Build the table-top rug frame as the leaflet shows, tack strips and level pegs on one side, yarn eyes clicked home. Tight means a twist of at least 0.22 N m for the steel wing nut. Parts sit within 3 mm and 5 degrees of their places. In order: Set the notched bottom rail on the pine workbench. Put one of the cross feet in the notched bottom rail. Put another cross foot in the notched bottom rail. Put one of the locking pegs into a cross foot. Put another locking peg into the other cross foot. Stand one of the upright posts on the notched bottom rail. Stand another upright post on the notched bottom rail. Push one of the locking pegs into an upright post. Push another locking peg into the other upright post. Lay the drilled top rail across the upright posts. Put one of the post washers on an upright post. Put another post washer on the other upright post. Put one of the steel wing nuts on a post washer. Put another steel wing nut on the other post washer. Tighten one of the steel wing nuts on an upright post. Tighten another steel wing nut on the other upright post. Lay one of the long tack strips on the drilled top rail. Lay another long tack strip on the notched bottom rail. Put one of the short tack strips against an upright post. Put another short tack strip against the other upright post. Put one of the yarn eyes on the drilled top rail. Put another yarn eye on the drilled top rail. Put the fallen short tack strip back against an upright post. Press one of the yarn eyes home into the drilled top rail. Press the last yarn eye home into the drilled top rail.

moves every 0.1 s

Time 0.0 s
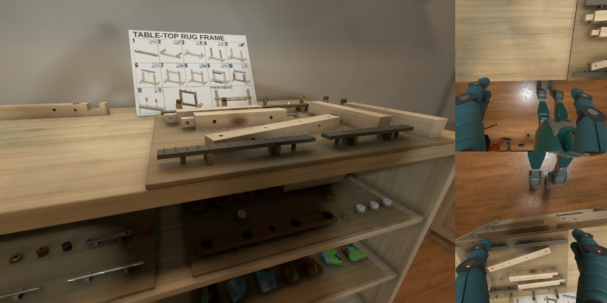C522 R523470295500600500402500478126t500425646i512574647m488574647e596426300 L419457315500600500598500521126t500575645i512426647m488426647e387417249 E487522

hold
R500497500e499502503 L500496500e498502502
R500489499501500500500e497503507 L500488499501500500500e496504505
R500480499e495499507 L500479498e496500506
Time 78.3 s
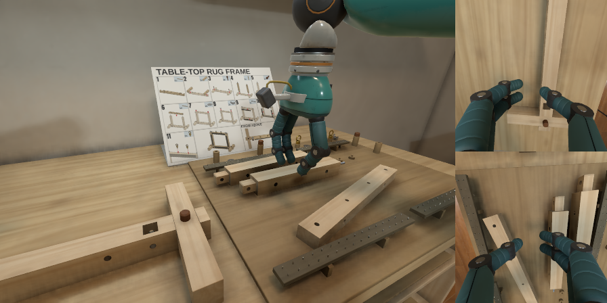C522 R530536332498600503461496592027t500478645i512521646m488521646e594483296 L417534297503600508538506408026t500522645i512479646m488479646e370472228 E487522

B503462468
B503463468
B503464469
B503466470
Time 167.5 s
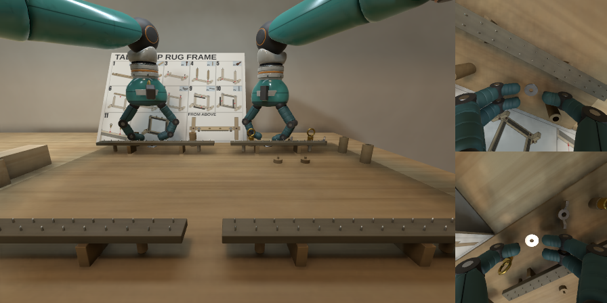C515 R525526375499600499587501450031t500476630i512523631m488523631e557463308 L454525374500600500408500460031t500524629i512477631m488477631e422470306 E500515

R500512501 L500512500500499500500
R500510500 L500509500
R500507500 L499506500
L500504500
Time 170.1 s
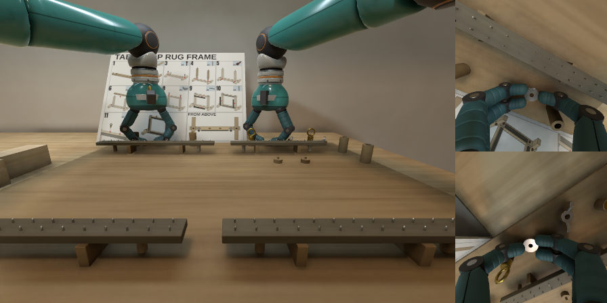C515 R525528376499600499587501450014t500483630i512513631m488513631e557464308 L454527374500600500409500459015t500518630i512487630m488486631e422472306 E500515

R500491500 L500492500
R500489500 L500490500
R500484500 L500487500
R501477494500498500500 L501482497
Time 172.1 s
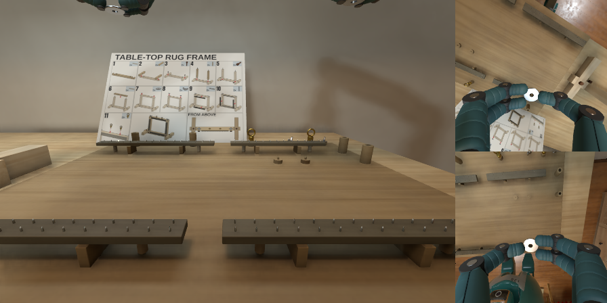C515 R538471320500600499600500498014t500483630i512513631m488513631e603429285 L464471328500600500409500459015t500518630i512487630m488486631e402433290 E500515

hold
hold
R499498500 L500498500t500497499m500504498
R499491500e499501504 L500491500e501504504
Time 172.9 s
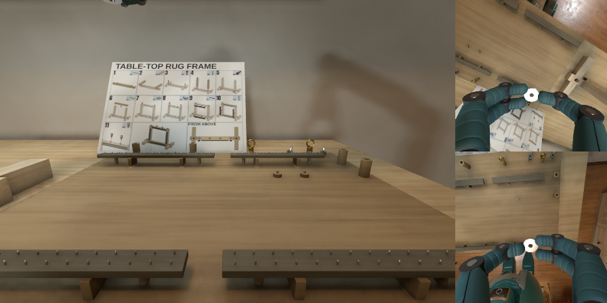C515 R538468319499600501600501498014t500483630i512513631m488513631e601433286 L464468326501600501409501459015t500518630i512487631m488486631e404440291 E500515

R500482500e498486498 L500482499e503487498
R500484500e498486498 L500484500e503488498
R500479500501500500500e497482496 L500479500501500500500e505484496
R500477499e496480494 L500477499e505482494
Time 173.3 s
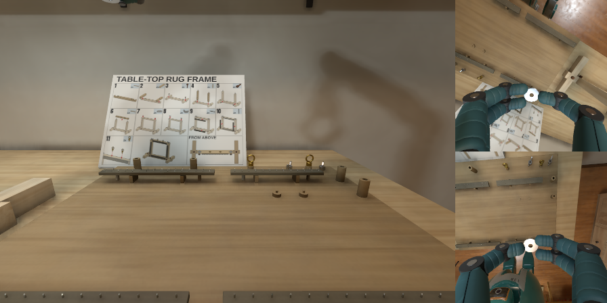C516 R538469317499600501600501499014t500483630i512513631m488513631e600436283 L464469324501600502409501459015t500518630i512487631m488486631e406444289 E500515

R500479499e496480493 L500479499e506482493
R500483500e494483493 L500483501e508485493
R500490502499500500500e494487493 L500490502499500500500e508487491
R500499503498500500500e494497497 L500499503498500500500e506492493
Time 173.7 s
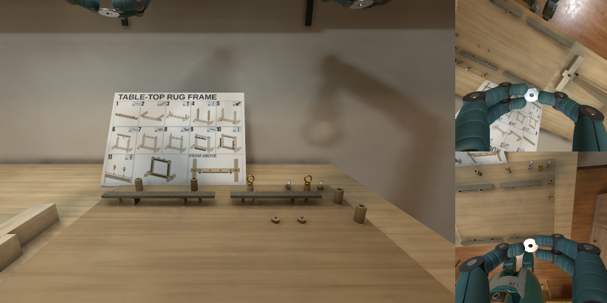C515 R538473316499600501600501499014t500483630i512513631m488513631e598440279 L464473323501600502409502459015t500518630i512487631m488486631e409448284 E500515

R500505503e496505502 L500506503
L500507502499500500500
R500498501500500500500
R500495499
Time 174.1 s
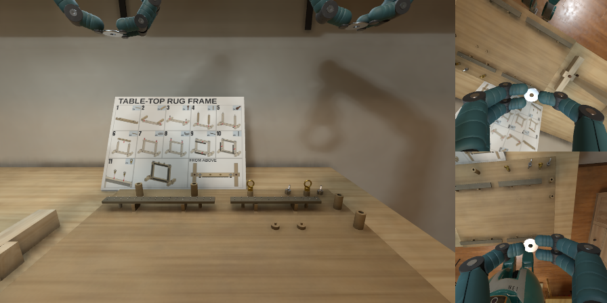C516 R538478317499600499600501498014t500483630i512513631m488513631e597445279 L464478324501600500409501459015t500518630i512487631m488486631e410452283 E500515

hold
hold
B500502500
B500505500
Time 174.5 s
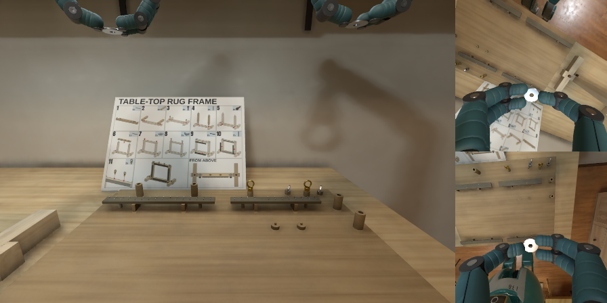C515 R538478317499600499600501498014t500483630i512513631m488513631e597445279 L464478324501600500409501459015t500518630i512487631m488486631e410452283 E500515

B500507500
B500509500
B500512500
Rt500504497 B500514500
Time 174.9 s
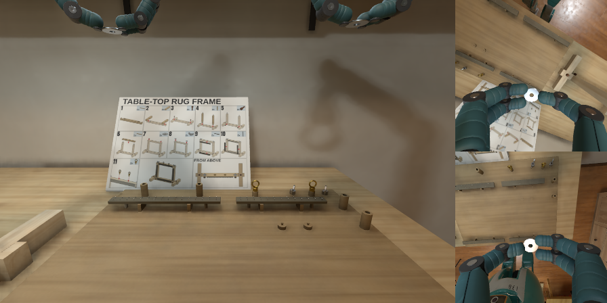C515 R538478317499600499600501498014t500483630i512513631m488513631e596445279 L464478324501600500409501459015t500518630i512487631m488486631e409452283 E500515

B499516500
B499519500
B500521500
B500522500
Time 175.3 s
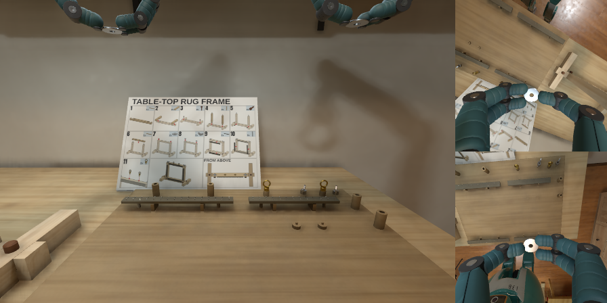C515 R538478317499600499600501498014t500483629i512513631m488514631e597445279 L464478324501600500409501459015t500518630i512487631m488486631e410452284 E500515

B499524500
B499526500
B500528501
B500530501
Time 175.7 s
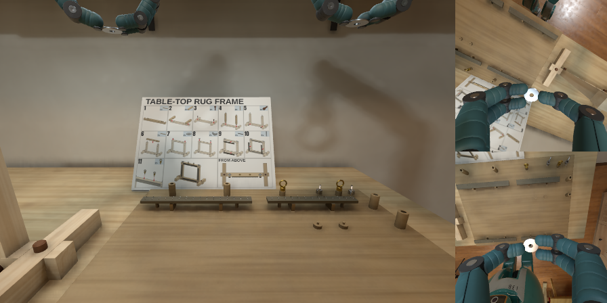C515 R538478317499600499600501498014t500483629i512513631m488514631e597445279 L464478324501600500409501459015t500518630i512487631m488486631e410452284 E500515

B499532500
B499533500
B499535500
B499536500
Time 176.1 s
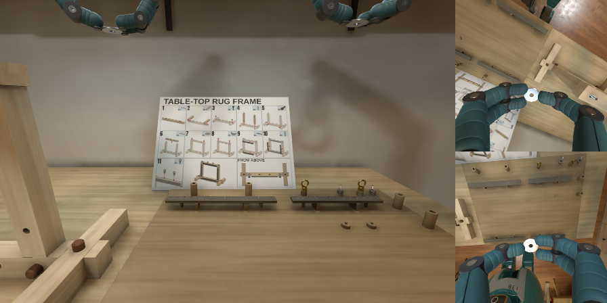C515 R538478317499600499600501498014t500483629i512513631m488514631e597445279 L464478324501600500409501459015t500518630i512487631m488486631e410452283 E500515

B499536500
B500537500
B500538500
B499539500
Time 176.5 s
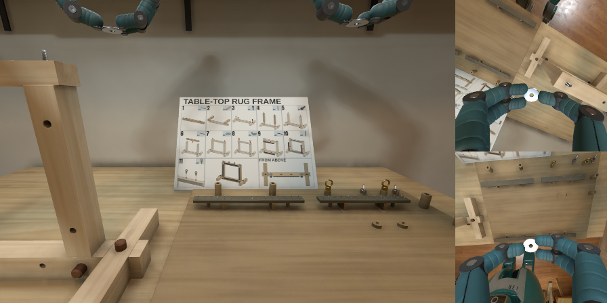C515 R538478317499600499600501498014t500483629i512513631m488514631e597445279 L464478324501600500409501459015t500518630i512487631m488486631e410452283 E500515

B499539501
B499540501
B499540500
B499540500
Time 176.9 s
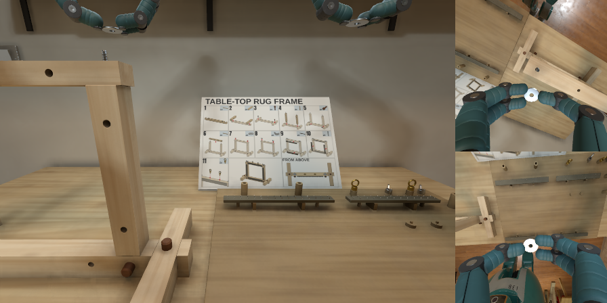C515 R538478317499600499600501498014t500483629i512513631m488514631e597445279 L464478324501600500409501459015t500518630i512487631m488486631e410452283 E500515

B499540500
B500540500
B500539500
B499539501
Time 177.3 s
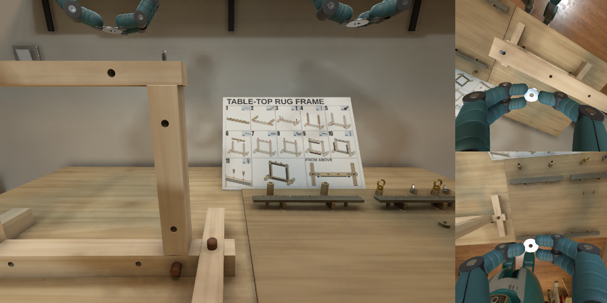C515 R538478317499600499600501498014t500483629i512513631m488514631e595445279 L464478324501600500409501459015t500518630i512487631m488486631e408452283 E500515

B499538501
B499537500
B499536500
B499535500
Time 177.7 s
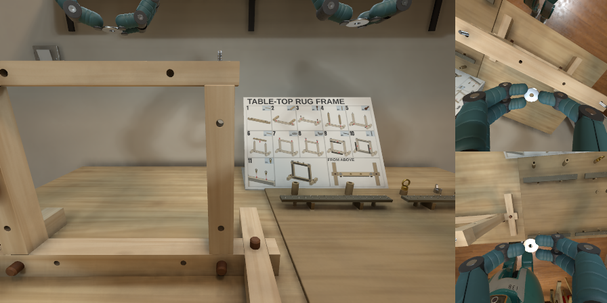C515 R538478317499600499600501498014t500483629i512513631m488514631e597445279 L464478324501600500409501459015t500518630i512487631m488486631e410452283 E500515

B500534500
B500533500
B499531500
B499529500
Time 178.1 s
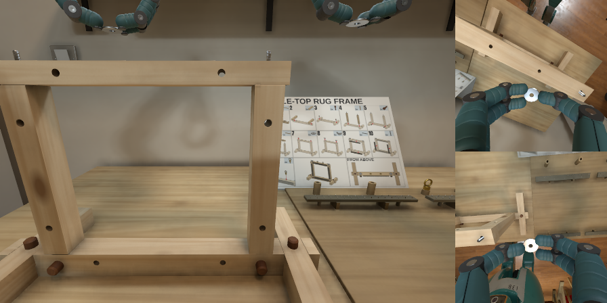C516 R538478317499600499600501498014t500483629i512513631m488514631e596445279 L464478324501600500409501459015t500518630i512487631m488486631e408452283 E500515

B499528500
B500526500
B500524500
B500522501
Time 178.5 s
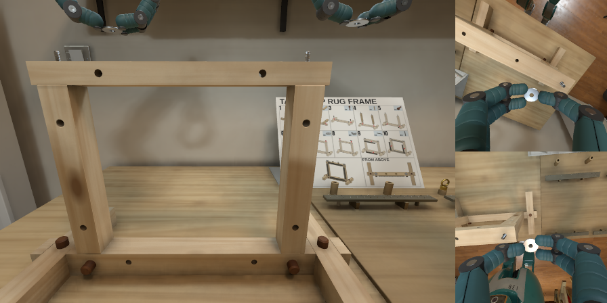C515 R538478317499600499600501498014t500483629i512513631m488514631e596445279 L464478324501600500409501459015t500518630i512487631m488486631e409452283 E500515

B499520501
B499518500
B500515500
B500513500
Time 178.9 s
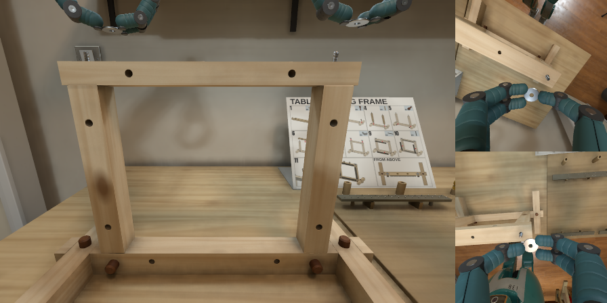C515 R538477317500600499600500498014t500483629i512513631m488514631e597445279 L464478324501600500409501459015t500518630i512487631m488486631e410452284 E500515

L501500501 B500511500
B500509500
B500506500
B500503500
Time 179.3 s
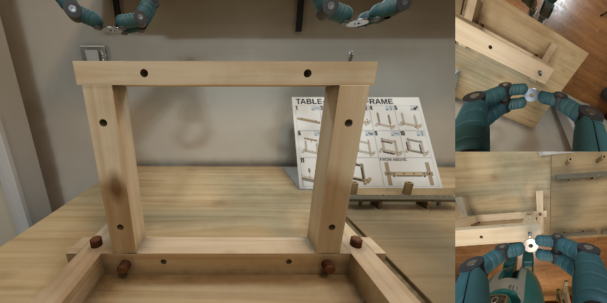C515 R538478317500600499600500498014t500483629i512513631m488514631e597445279 L464478324501600500409501459015t500518630i512487631m488486631e410452283 E500515

R501500500
hold
hold
hold
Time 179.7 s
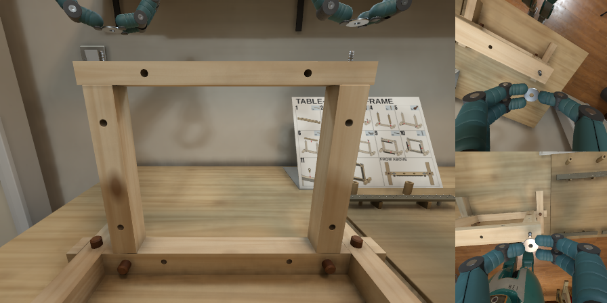C515 R538478317499600499600501498014t500483629i512513631m488514631e597445279 L464478324501600500409501459015t500518630i512487631m488486631e410452283 E500515

R500501500 L499500498
R500505500499500502500 L499499486501500501500e490492493
R500509500499500503500e506501497 L498500476502501501500e482485487
R499510499e506498496 L499505481e484487488
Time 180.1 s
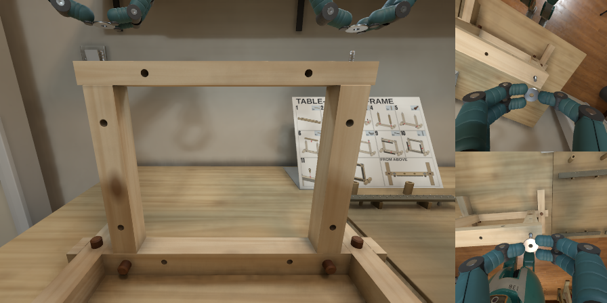C516 R538480316497600498600503498014t500483629i512513631m488514631e598446278 L464478318500600502409501459015t500518630i512487631m488486631e406449280 E500515

R499510499e504498497 L499512491e490493493
R500507500 L500512499e495496496
L500509501e497497497
L500504500e498498498
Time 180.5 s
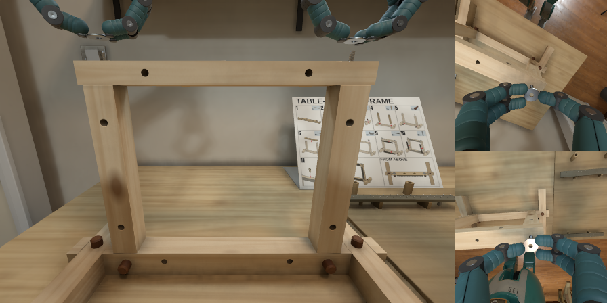C516 R538482316497600499600503498014t500483629i512513631m488514631e599445277 L464482316500600502408501460015t500518630i512487631m488486631e403446278 E500515

hold
hold
hold
R500503501500500499500 L500503502499500500500
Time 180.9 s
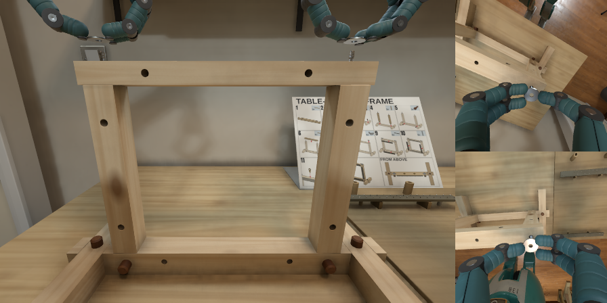C515 R538482316497600499600503498014t500483629i512513631m488514631e599445277 L464482316500600502408501460015t500518630i512487631m488486631e403446278 E500515

R499505502500500498500e497496500 L499506503498500500500e501498500
R499506502500500498500e498494499 L499507502498500500500e500495498
R500503500e500494498 L500504500e499495498
R501503499 L500503500e499498499
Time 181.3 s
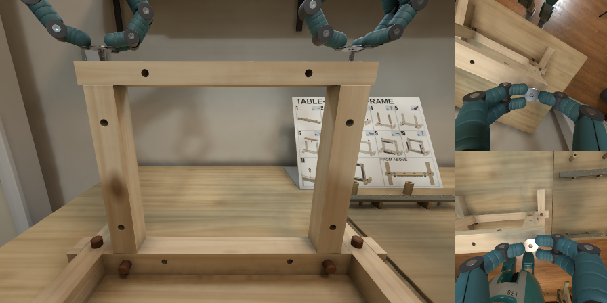C515 R538485317499600498600501498014t500483629i512513631m488514631e599443277 L464485317500600500408500460015t500518630i512487631m488486631e403445278 E500515

R501502500 L500502500
R499500501
L501500500
L500500501
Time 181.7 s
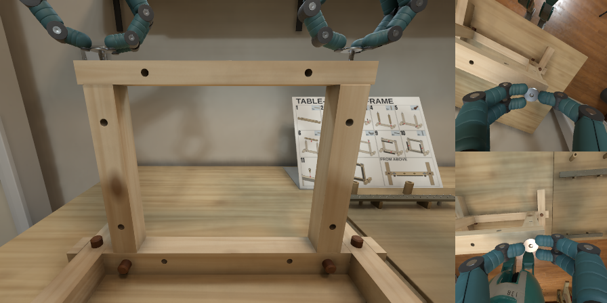C515 R537485317499600499600501498014t500483629i512514631m488514631e599443277 L464485317500600500408500460015t500518630i512487631m488486631e403445278 E500515

R501500501
R501501500 L499500500
R501501499 L499501499
hold
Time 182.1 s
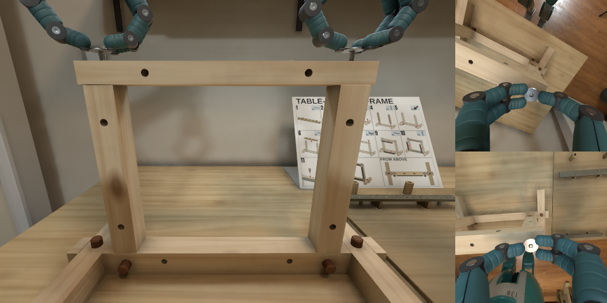C515 R538485317499600499600501498014t500483629i512513631m488514631e599443277 L464485317500600500408500460015t500518630i512487631m488486631e402445278 E500515

R500501499 L500501499
R499503500 L501502500
R499504500 L501503501
R500503501t500503499
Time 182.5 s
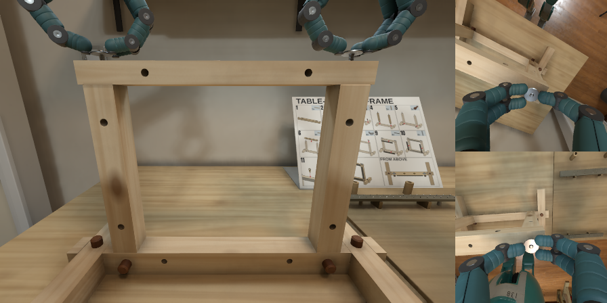C515 R537486317499600498600501498013t500483629i512513631m488513630e599444277 L464486317500600500408500460015t500518630i512487631m488486631e402445278 E500515

hold
hold
hold
R500502500 L500502500
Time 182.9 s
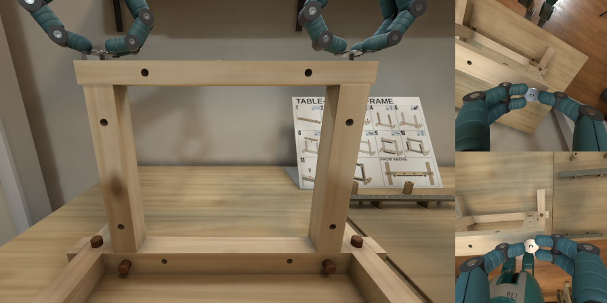C515 R538486317499600499600501498013t500483629i512513631m488513630e599444277 L464486317500600500408500460015t500518630i512487631m488486631e402445278 E500515

R500504500 L500504500
R500505500 L500505500
R500504500 L499504500
hold
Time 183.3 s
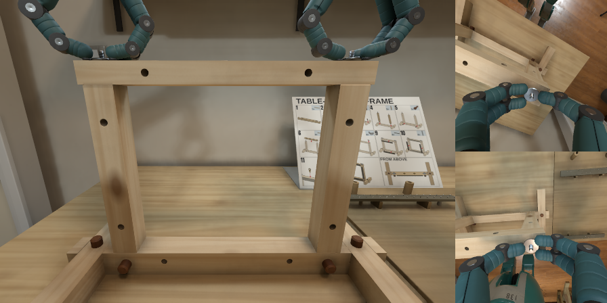C515 R537488317499600499600501498013t500483629i512513631m488513630e599445277 L464488317500600500408500460015t500518630i512487631m488486631e402446278 E500515

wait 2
Rt500501499i500499499m500499499 Lt500498499m500502499
Rt500500501i500499500m500499500 Lt500501500i500501500m500501500
Rt500498500i500502500m500502500 Lt500502500i500498500m500498500
Rt500497500i500503500m500503500 Lt500503500i500497500m500497500
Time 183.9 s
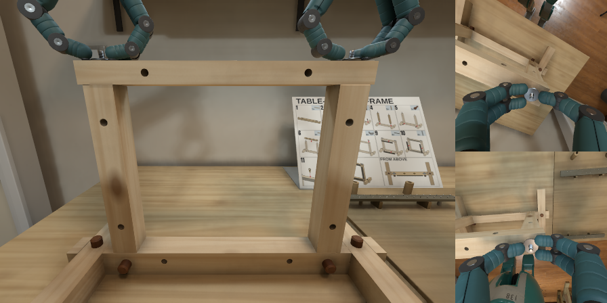C515 R538488317499600499600501498013t500483630i512513631m488513630e599445277 L464488317500600500408500460015t500519630i512487631m488486631e402446278 E500515

Rt500496499i500505500m500505500 Lt500504500i500494500m500494500
Rt500496500i500507500m500507500 Li500493500m500494500
Lt500501500
Rt500499500
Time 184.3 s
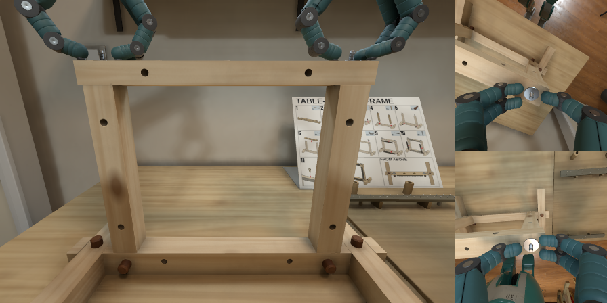C515 R538488317499600499600501498025t500478629i512520631m488520630e599445277 L464488317500600500408500460026t500523630i512480631m488479631e402446278 E500515

hold
hold
hold
R500498500 L500498500
R500494500 L500494500
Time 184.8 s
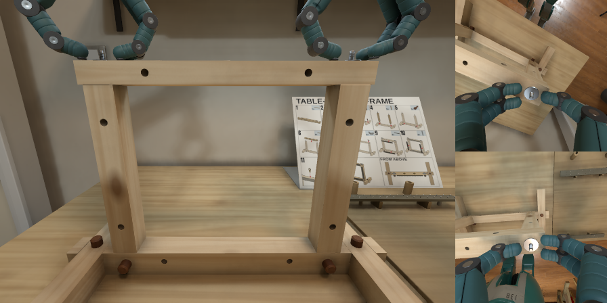C515 R538487317499600499600501498026t500478629i512521631m488521630e599445277 L464487317500600500408500460027t500522630i512479631m488479631e402446278 E500515

R500488500e498491498 L501488500
R500483500e496484496 L500483500
R500480500e496483495 L500480500
R500479500e496484495 L500479500e504483495
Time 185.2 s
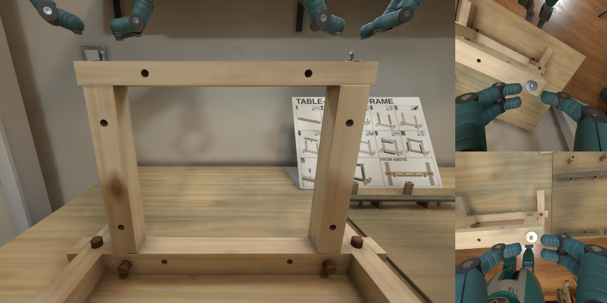C515 R538480317499600499600501498026t500478629i512521631m488521630e598439276 L464480317500600500408500460027t500522630i512479631m488479631e403443277 E500515

R500483500e496485495 L500483500e503483495
R500488500e497487496 L500487500e502489496
R500495500
hold
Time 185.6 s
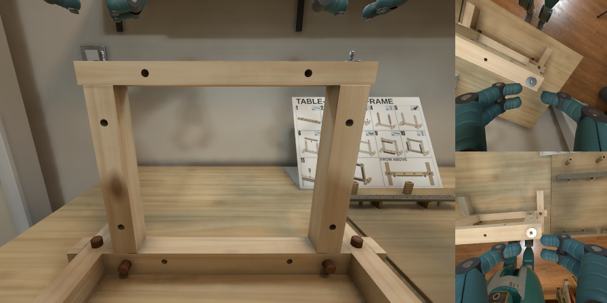C515 R537475317499600499600501498026t500478629i512521631m488521630e597434274 L464476317500600500408500460027t500522630i512479631m488479631e404438276 E500515

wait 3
Rt500498502i500502502m500502502
Rt500487512i500513511m500513511
Rt500469518i500532517m500532517
Rt500458514i500540514m500540514
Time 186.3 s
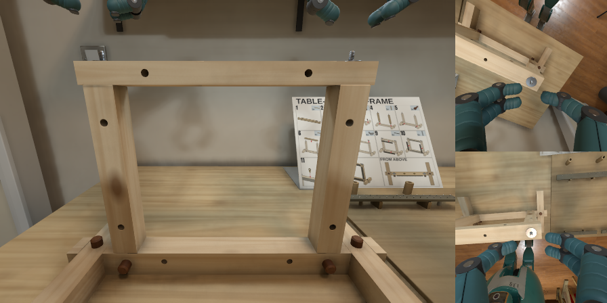C515 R537475317499600499600501498055t500464642i512535642m488535642e597434274 L464476317500600500408500460027t500522630i512479631m488479631e404438276 E500515

Rt500463504i500534505m500535505
Rt500477498i500523499m500523499
Ri500512498m500512498
Rt500496499
